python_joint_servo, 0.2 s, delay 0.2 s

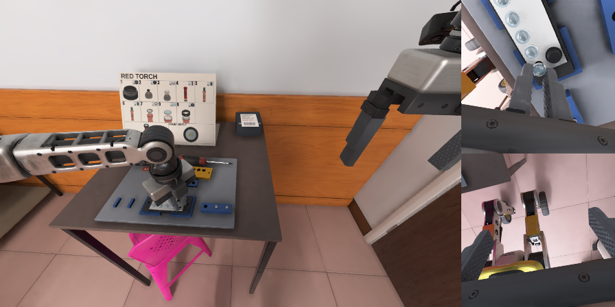R joints 129 57 -92 123 -55 103 -110, 301 -205 313, 0 0 -100, 0 -100 0, 110. L joints 79 48 -93 118 79 -84 122, 372 165 53, 0 0 -100, 77 -63 0, 14. Torso joints 380. Base. Camera 124 5 462, 75 5 -66, 6 -100 0
right.servo_j([2.248, 0.995, -1.609, 2.150, -0.961, 1.800, -1.920])
right.gripper.move(0.110)
left.servo_j([1.387, 0.836, -1.615, 2.062, 1.380, -1.472, 2.123])
left.gripper.move(0.014)
torso.move(0.380)
base.move(0.000, 0.000, 0.000)

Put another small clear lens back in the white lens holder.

left.servo_j([1.379, 0.835, -1.619, 2.059, 1.371, -1.465, 2.121])
left.gripper.move(0.008)
